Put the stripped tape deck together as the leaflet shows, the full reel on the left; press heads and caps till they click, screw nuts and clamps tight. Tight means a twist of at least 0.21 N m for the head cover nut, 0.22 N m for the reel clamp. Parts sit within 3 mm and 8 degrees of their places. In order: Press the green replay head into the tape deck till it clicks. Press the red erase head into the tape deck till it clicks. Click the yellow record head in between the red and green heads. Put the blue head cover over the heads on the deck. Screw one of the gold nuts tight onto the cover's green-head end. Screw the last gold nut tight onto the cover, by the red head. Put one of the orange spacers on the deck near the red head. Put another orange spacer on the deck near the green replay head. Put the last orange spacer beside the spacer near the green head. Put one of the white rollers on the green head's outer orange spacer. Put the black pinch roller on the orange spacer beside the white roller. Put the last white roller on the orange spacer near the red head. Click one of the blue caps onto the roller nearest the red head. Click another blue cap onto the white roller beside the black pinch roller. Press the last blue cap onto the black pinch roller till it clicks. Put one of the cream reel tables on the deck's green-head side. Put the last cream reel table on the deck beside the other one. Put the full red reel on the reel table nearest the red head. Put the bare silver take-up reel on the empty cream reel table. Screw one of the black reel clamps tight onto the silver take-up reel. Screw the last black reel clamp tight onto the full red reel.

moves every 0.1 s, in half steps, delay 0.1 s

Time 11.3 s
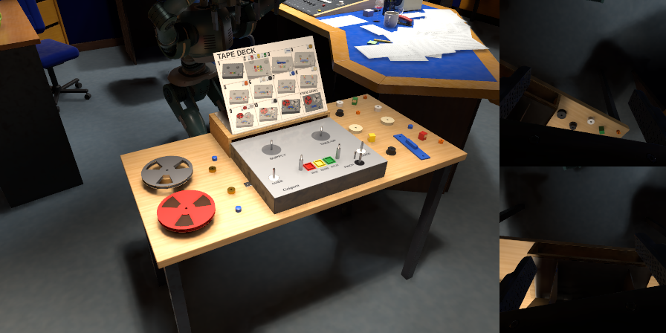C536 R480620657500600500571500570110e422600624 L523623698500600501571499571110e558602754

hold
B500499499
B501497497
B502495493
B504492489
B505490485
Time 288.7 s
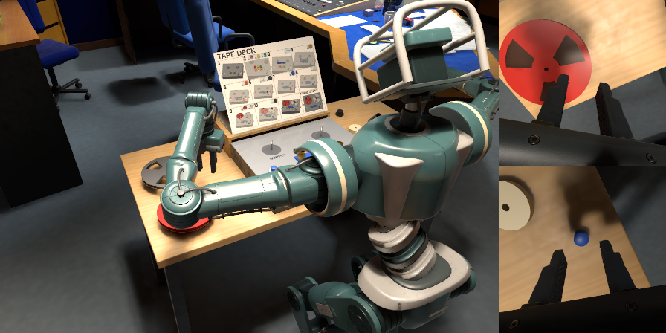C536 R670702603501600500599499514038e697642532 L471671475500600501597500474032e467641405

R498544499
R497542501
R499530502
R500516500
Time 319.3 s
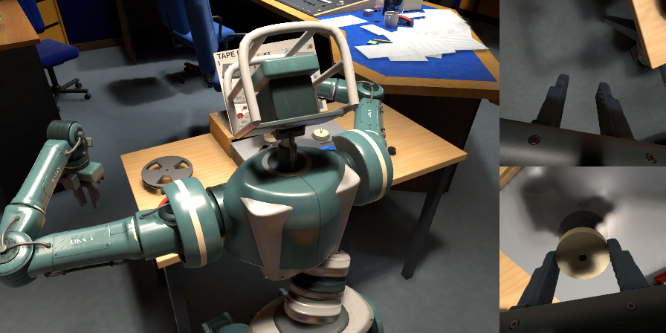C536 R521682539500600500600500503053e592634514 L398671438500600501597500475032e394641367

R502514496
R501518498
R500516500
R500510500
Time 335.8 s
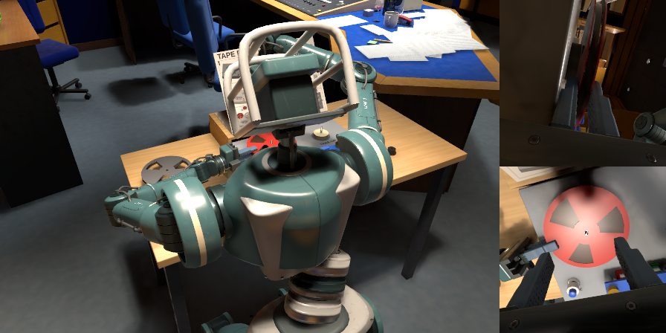C536 R518652545500600501591500542068e582618512 L507690529583500556500400500013e419674439

L500494500500500500506
hold
L498500499
L490500493
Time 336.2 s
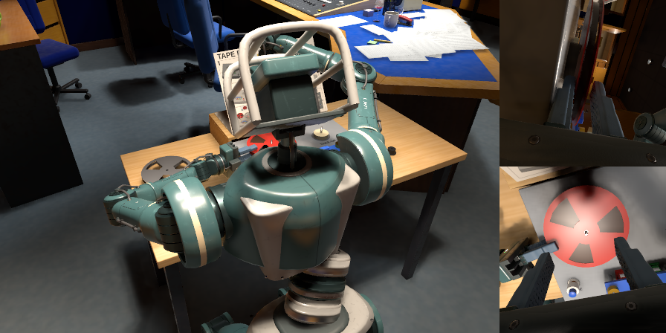C536 R518652545500600501591500542068e582618512 L507689529583500556500400501019e419674439

L480500487
L468500479
L459500473
L462500477
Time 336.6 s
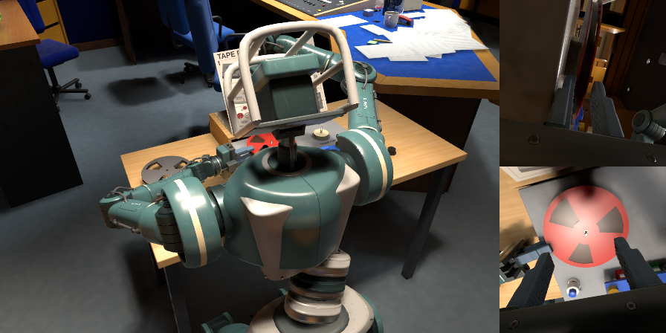C536 R518652545500600501591500542068e582618512 L502689526583500556500400500019e414673434

L474500484
L489500491
hold
hold
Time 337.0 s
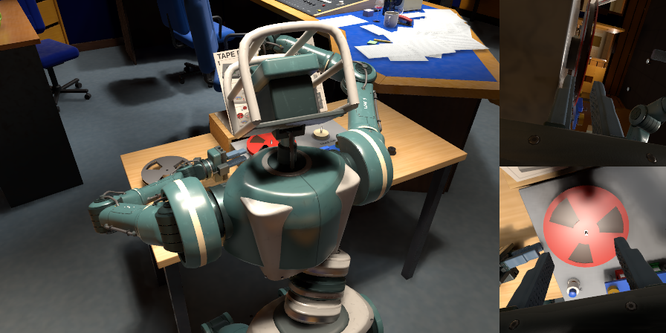C536 R518652545500600501591500542068e582618512 L498689522583500556500400500019e412672431

hold
L493484497500500500513
L482466492
L464450486
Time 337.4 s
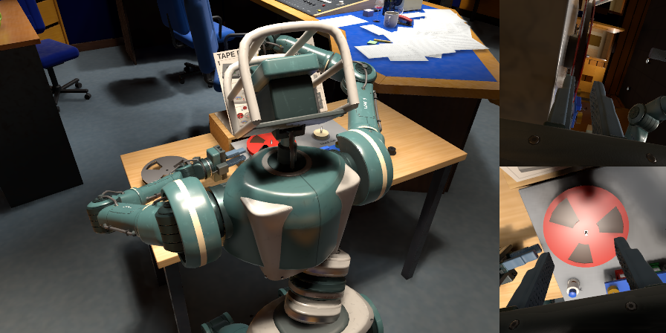C536 R518652545500600501591500542068e582618512 L496686522583500556500400500027e410670430

L446444483e461446474
L423456481
L404478479
L394496477
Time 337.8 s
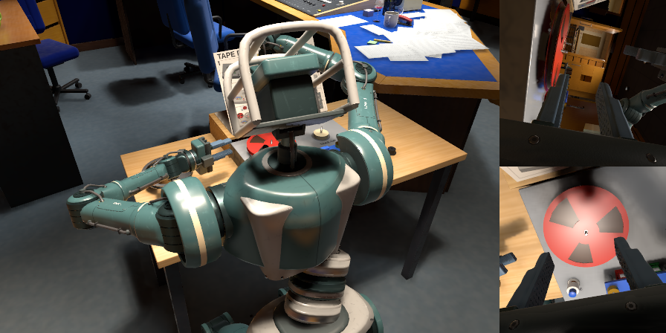C536 R518652545500600501591500542068e582618512 L481677518583500556500400501032e401661422

L393502479
L393506479
L393506479
L392504478e485484465
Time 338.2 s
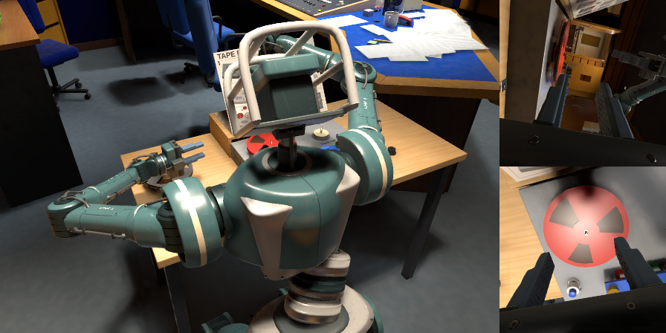C536 R518652545500600501591500542068e582618512 L458678513583500556500400501032e397657412

L392504478e488484473
L392504478e491486481
L393506479e495494487
L393504479
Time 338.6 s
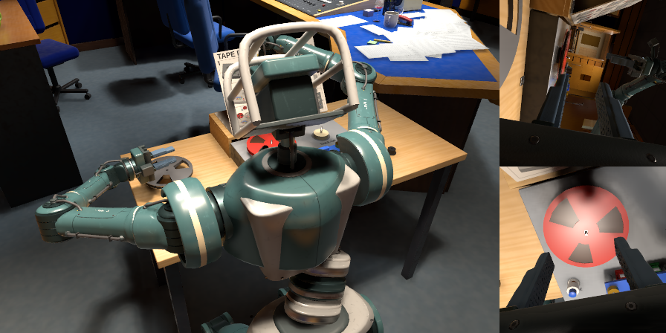C536 R518652545500600501591500542068e582618512 L435679508583500556500400500032e394654407

L393506479
L397504480
L405502482
L428502485
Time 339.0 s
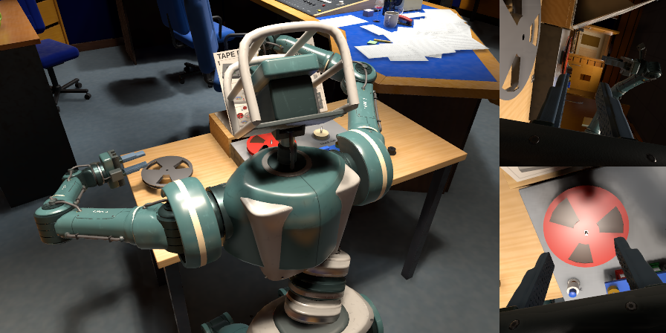C536 R518652545500600501591500542068e582618512 L413680503583500556500400501032e395655408

L451502491
L477502497
hold
hold
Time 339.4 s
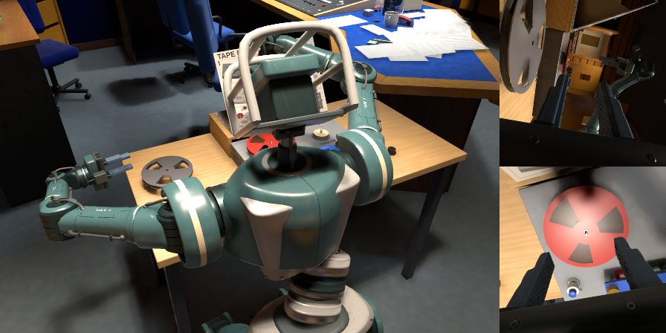C536 R518652545500600501591500542068e582618512 L406680502583500556500400501032e396656410

hold
L499514502
L497530501
L500552500
L500566500
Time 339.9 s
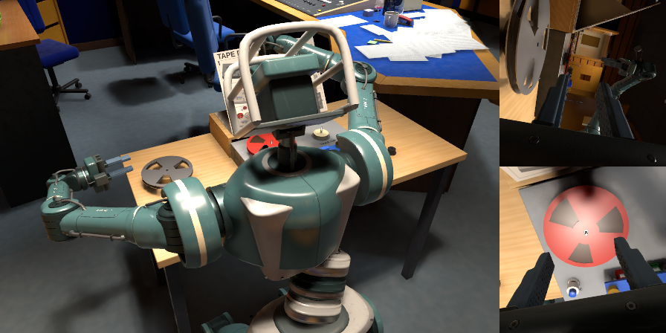C536 R518652545500600501591500542068e582618512 L406684502583500556500400501032e397659412

L500576500
L501576503
L511562509
L525540518
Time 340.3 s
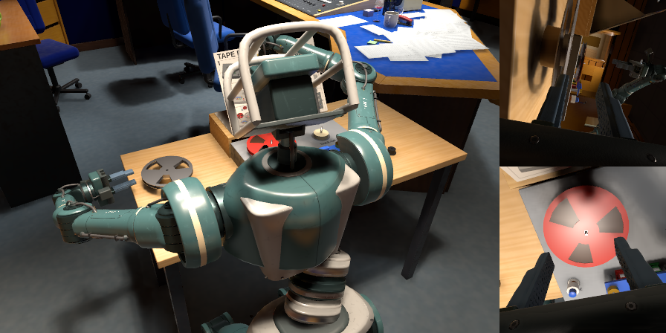C536 R518652545500600501591500542068e582618512 L406700502583500556500400501032e403668419

L536520523e508504512
L539508526e502496505
L535500524e499496502
L529498519e499498502
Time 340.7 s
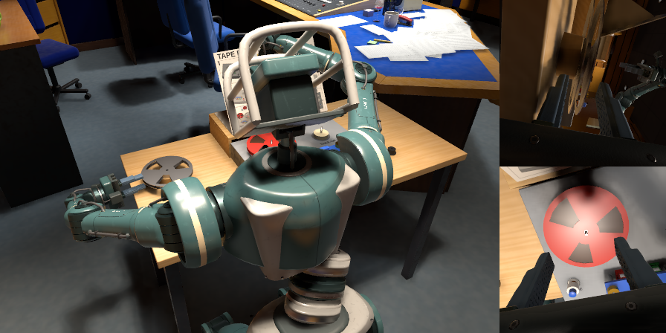C536 R518652545500600501591500542068e582618512 L414704507583500556500400501032e404669421

L515498511e500498500
Le500498500
L500500500
hold
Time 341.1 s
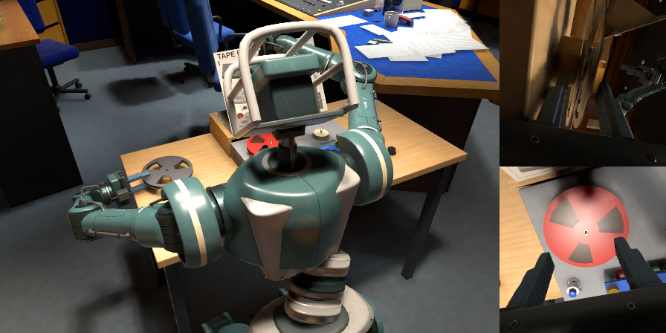C536 R518652545500600501591500542068e582618512 L416704509583500556500400501032e404668421

L501500498500500500468
hold
hold
hold
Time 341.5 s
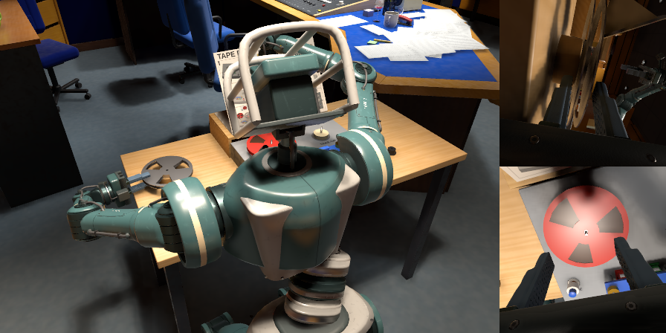C536 R518652545500600501591500542068e582618512 L417704509583500556500400501015e403668421

hold
hold
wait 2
R496498494494500513464 L500484500
R491494485488500527500 L503466499
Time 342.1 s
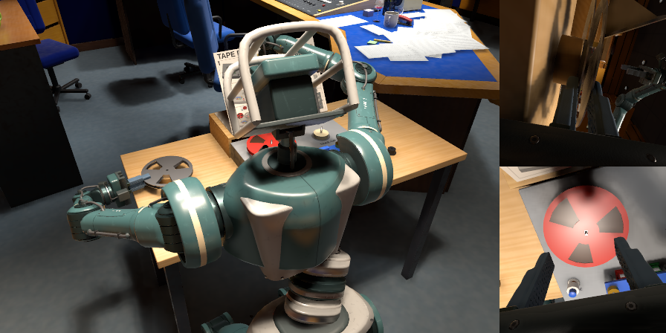C536 R517652545499600500591500542068e583619512 L417704509583500556500400501012e403668420

R490492478480500539500 L512448499
R485488474476500549500 L523440497501502498500
R486486472474500554500 L548438495501504498500
R486484472474500554500 L572440495500506500500
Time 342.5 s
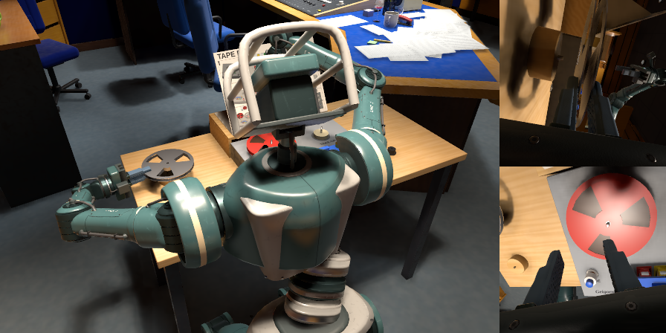C536 R515650540469594486585534540036e594626512 L420693509583500555499400501012e398661414

R486482472476500555500 L586438494502508501500
R486480472476500555500 L588438493500508500500e487468479
R488480473474500554500 L587438493500508500500e490468487
R490480474474500554500 L588438493501508498500e494470495
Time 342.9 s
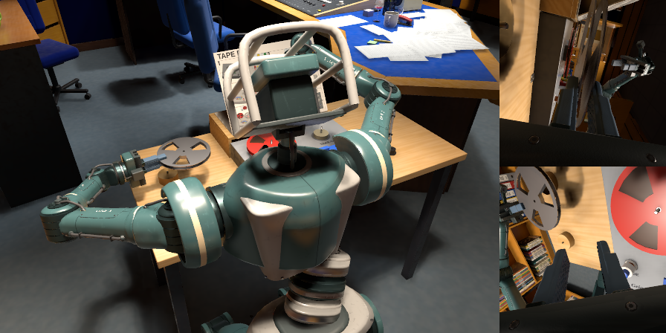C536 R512646534436571470564570530032e605636509 L438680508586501551500400501012e395654409

R490478474474500554500 L588436493501508498500
R492476474474500554500 L588438493500506500500
R494476475474500554500 L584438494500506500500
R495476478476500553500 L577444495501506498500
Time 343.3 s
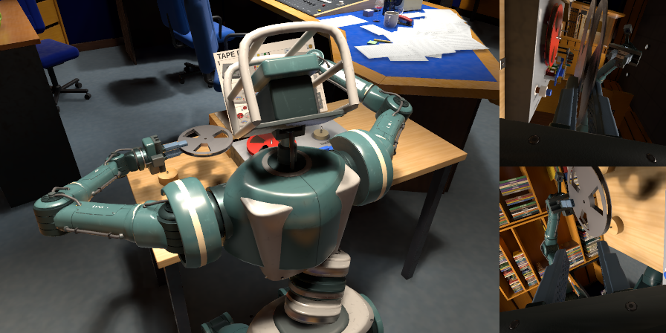C536 R510642529415534460531594514032e613646505 L457667506588500547500400501012e394649410

R495480482480498546500 L561458496501506498500
R498484486483498534500e512526488 L541470496
R500492491489500519500e508512492 L519486497
Re503502497
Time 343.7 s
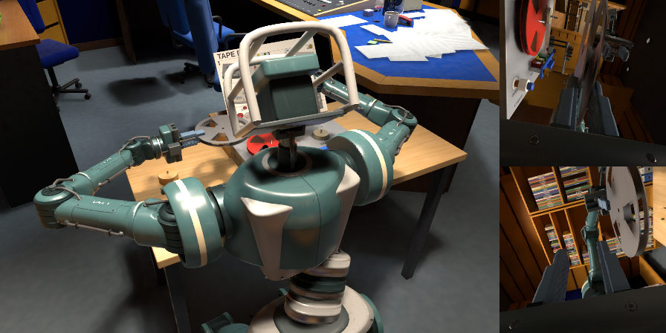C536 R509638525410502457502600500032e616652502 L468658506590500544500400500012e395647412

L500500500
hold
hold
B500498500
B500495500
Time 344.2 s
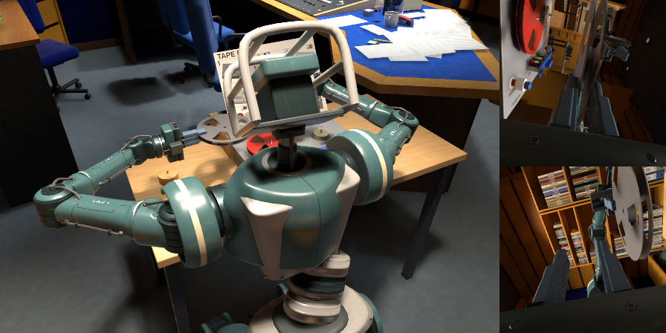C536 R509638525410501457501600500032e617652502 L469658506590500544499400500012e395647412

B501491500
B501487500
B501484500
B501481500
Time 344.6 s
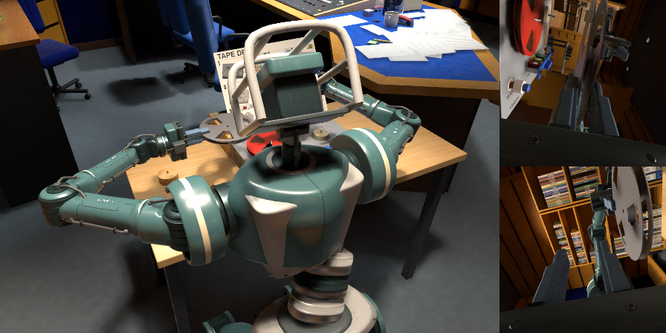C536 R513638527410501457501600499032e621652504 L472658508590500544499400500012e399647414

B501477500
B502474500
B502471500
B502469500
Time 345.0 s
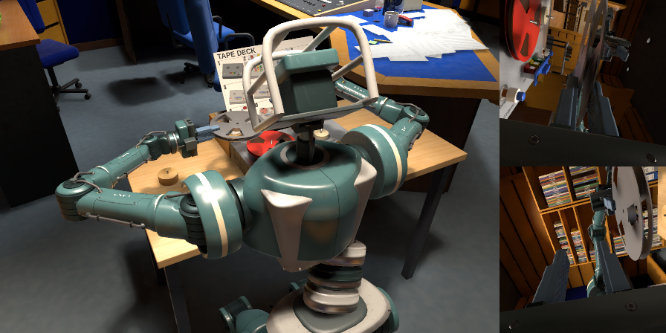C536 R522638532410501457501600500032e630652510 L481658513590500544500400500012e409647420

B502467500
B502465500
B502463500
B502462500
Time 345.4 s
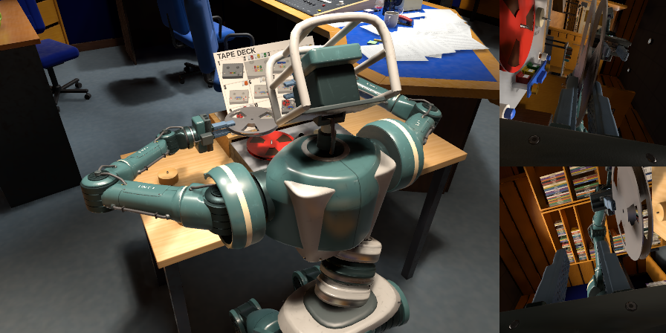C536 R534638539410501457501600500032e643652517 L494658520590500544499400500012e422647427

B503462500
B503461500
B502460500
B502460500
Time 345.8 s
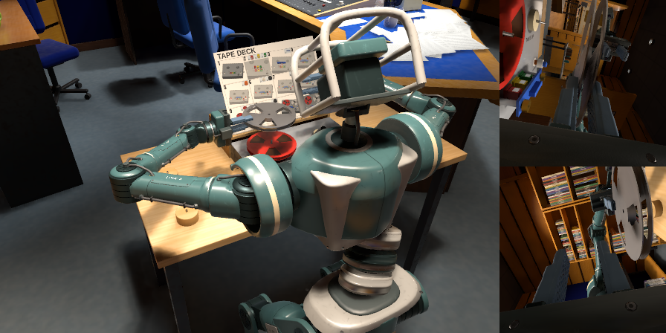C536 R548638547410501457501600500032e658652525 L508658528590500544499400500012e436647435

B502461500
B503461500
B503462500
B502464500
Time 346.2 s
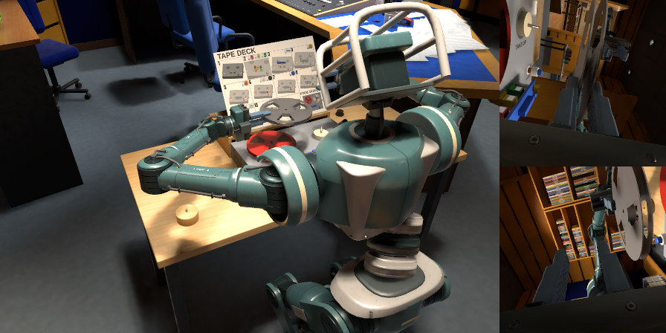C536 R563638555410501457501600500032e672652533 L523658536590500544499400500012e451647443

B502466500
B502468500
B502470500
B502473500
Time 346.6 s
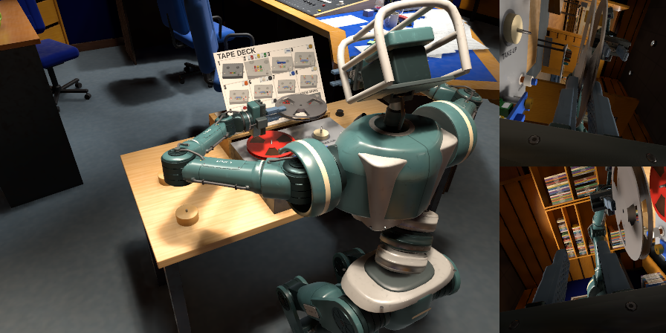C536 R576638562410501457501600499032e684652540 L535658543590500544500400500012e463647450

B501476500
B501479500
B501482500
B501486500
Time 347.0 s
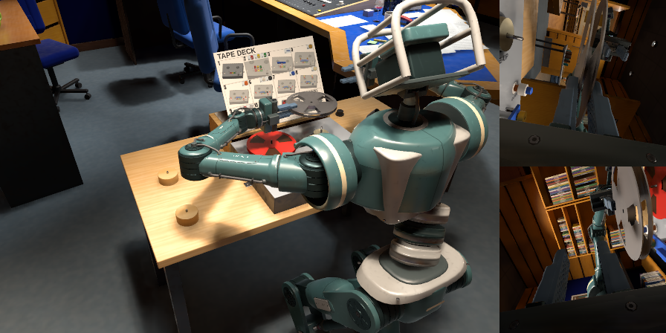C536 R584638567410501457501600500032e692652544 L544658548590500544500400500012e471647454

B501489500
B501493500
B500496500
hold
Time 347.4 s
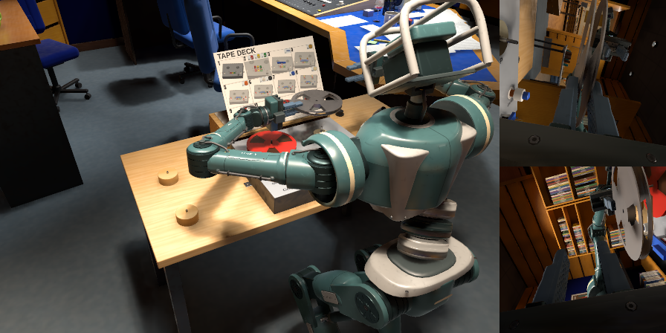C536 R588638569410501457501600499032e695652546 L547658550590500544500400500012e474647456

hold
hold
R500516500
R498536499
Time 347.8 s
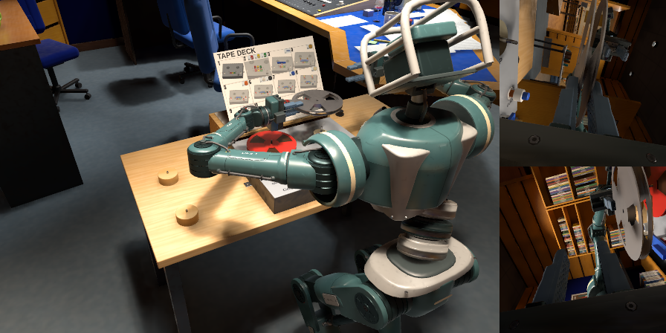C536 R588638569410501457501600500032e695652546 L547658550590500544499400500012e474647456

R498562499
R496576498
R489574495
R478560490
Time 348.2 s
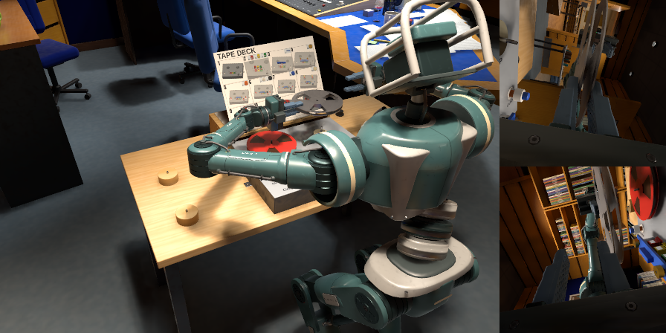C536 R587651569410500457501600499032e695657545 L548658550590500544500400500012e474647456

R463536484
R454516480
R455502478
R464500482
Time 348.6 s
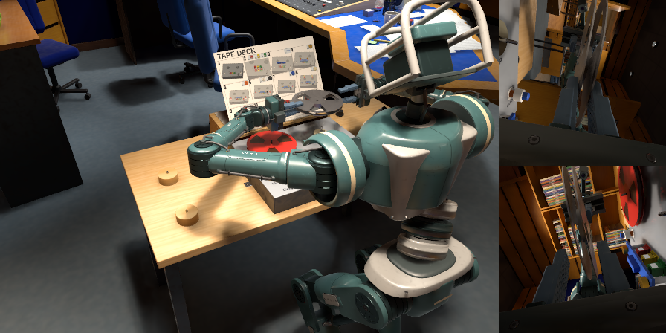C536 R579658565410500457501600499032e691661547 L548658550590500544499400500012e474647456

R480500491500500500500
R493500497
hold
hold
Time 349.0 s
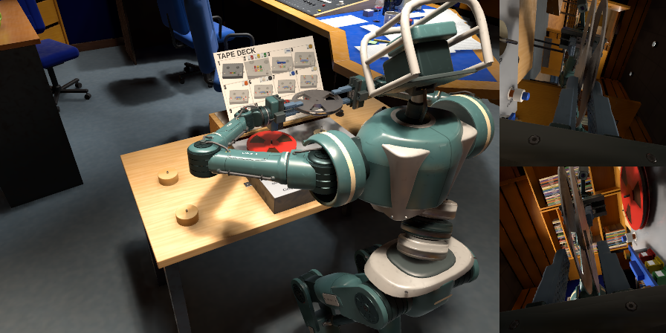C536 R576658563410500457501600500032e690661547 L548658550590500544499400500012e474647456

R500500500500500500468
hold
hold
hold
hold
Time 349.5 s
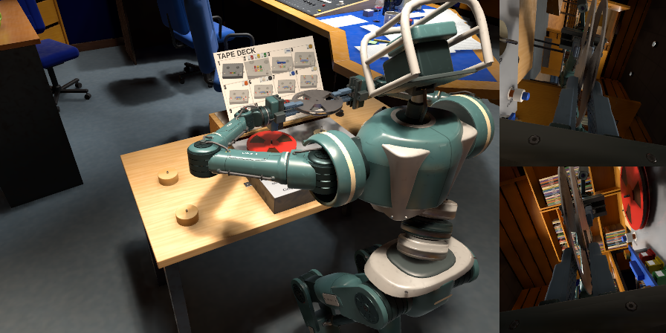C536 R576658564410500457501600500013e690661548 L548658550590500544499400500012e474647456

hold
hold
hold
L500500500500500500520
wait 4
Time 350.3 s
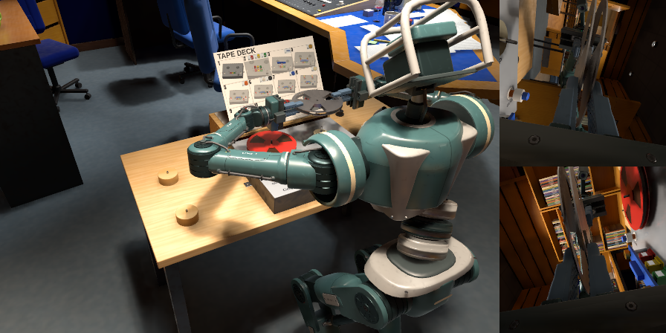C536 R576658563410501457501600500012e690661548 L548658550590500544499400500021e474647456

hold
hold
hold
L491500496
L476500489
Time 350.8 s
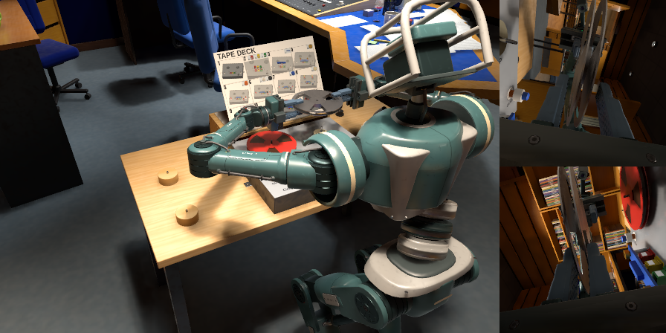C536 R576658564410501457501600500012e690661548 L547658549590500544499400500032e474647456

L462498483
L451496476
L456488480496500509500
L473478492490500522500
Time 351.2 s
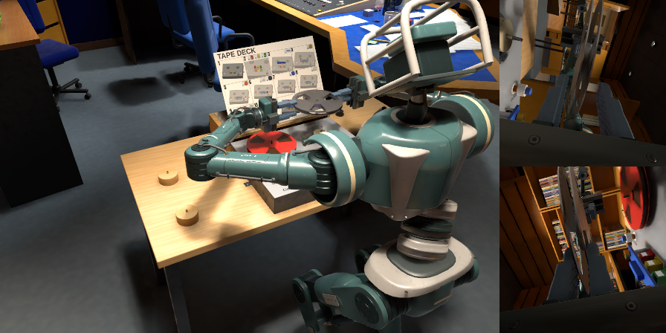C536 R576658564410501457501600500012e690661548 L539658546590500544500400501032e472645449

R504506502 L491466505484502537500
R509520504 L501458512477502547500
R516538509 L512458516475500552500
R520556513 L524468520475500552500e536386542
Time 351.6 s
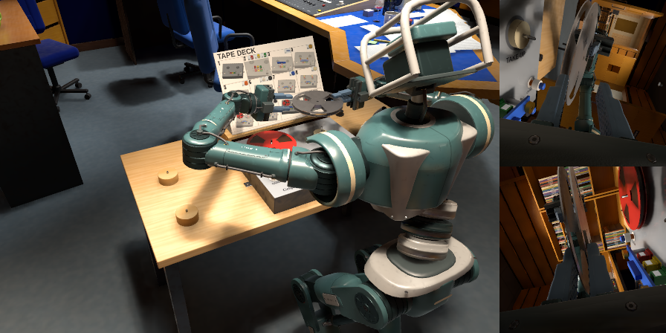C536 R577661564410501457501600500012e690663547 L537650547586530541527405513032e474627453

R524570515 L536482527475500552500
R524574515 L549492533475500557500
R518564513 L556502536474500558500
R510548507 L557506539472498558500
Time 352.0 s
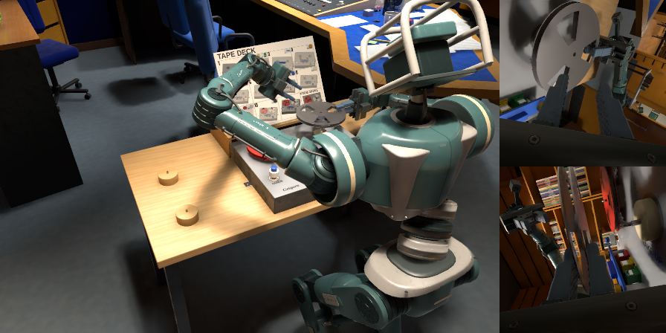C536 R582675567410500457501600499012e691668545 L546647553566568532561427529032e488604467

R504530502 L554512537473498556500
R500514500 L553516539475500557500
L551518538473500556500
L548520539474500554500
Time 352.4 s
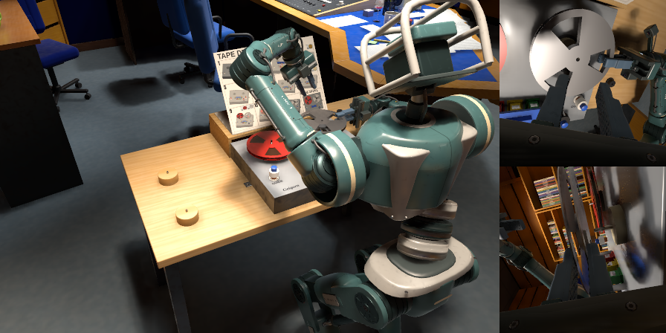C536 R582681568410501457501600500012e690669544 L557650561532594515584465540032e516593486

L542518534480500546500
L531512523485502535500
L518506513491500520500e558526532
L508504506e519516515
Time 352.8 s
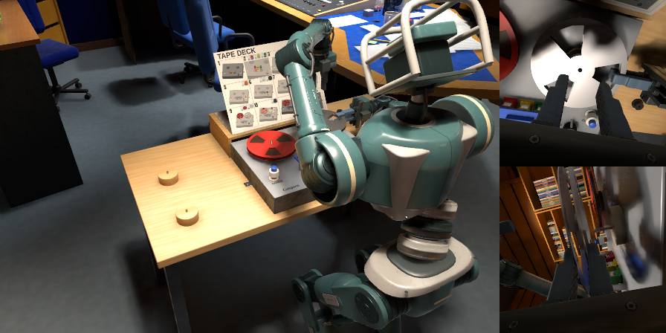C536 R582681568410501457501600500012e690669544 L565652567502600501590498543032e538598497

Re501494503 L501502503499500502500
hold
hold
hold
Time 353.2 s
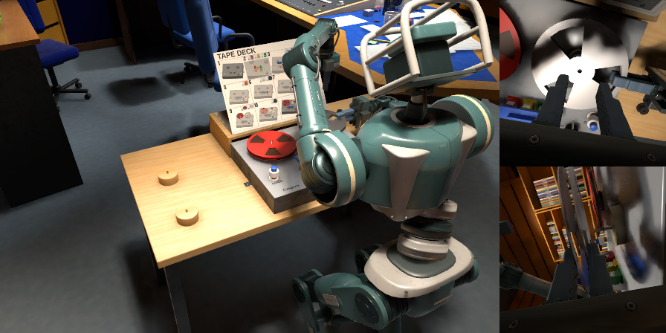C536 R582681568410501457501600500012e690668545 L565653568500600500590500543032e539599498

R502506496
R503512493
R502516495
R501514498
